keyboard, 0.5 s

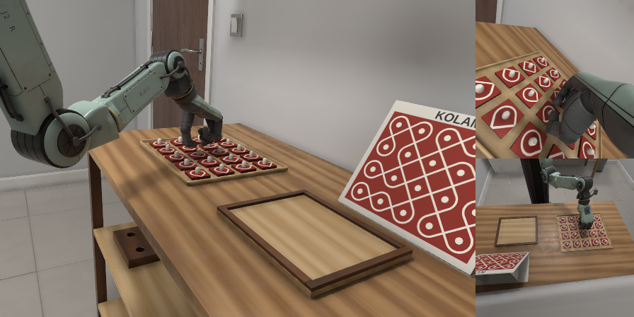R -88 308 1011, 0 100 0, 73 0 68, 6, tips 22 38 128, 24 74 131, 8 52 89, -13 48 80. Base. Camera 340, 2 31 95, 100 -7 0

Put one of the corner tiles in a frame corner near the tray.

> f18 s1
